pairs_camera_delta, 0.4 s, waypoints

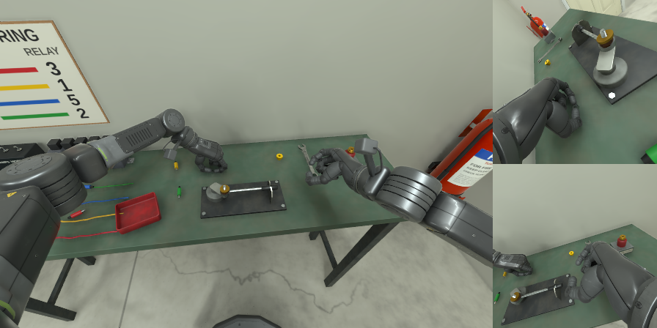R 153 15 536, -71 24 66, 37 -67 64, 15, tips 17 26 106, 17 68 108, 6 44 74, -10 40 66, -22 39 60. L -113 28 730, 1 70 72, -100 4 -2, 1, tips 17 -35 106, 20 -57 107, 6 -45 63, -10 -43 56, -22 -42 51. Head 2 45. Camera 1405, 0 -69 -72

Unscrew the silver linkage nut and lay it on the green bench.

R: position x=+0 y=+0 z=+0 rotation rx=+0.1 ry=+0.0 rz=+0.0 thumb thumb_x=+0 thumb_y=+0 thumb_z=+0 index index_x=+0 index_y=+0 index_z=+0 middle middle_x=+0 middle_y=+0 middle_z=-1 ring ring_x=+0 ring_y=+0 ring_z=+0 little little_x=+0 little_y=+0 little_z=+0 | L: position x=-1 y=+3 z=+2 grip=+4 thumb thumb_x=+0 thumb_y=+3 thumb_z=+0 index index_x=-1 index_y=-3 index_z=+0 middle middle_x=+0 middle_y=+0 middle_z=+0 ring ring_x=+0 ring_y=+0 ring_z=+0 little little_x=+1 little_y=+0 little_z=+0 | head pan=-0.1 tilt=+0.0
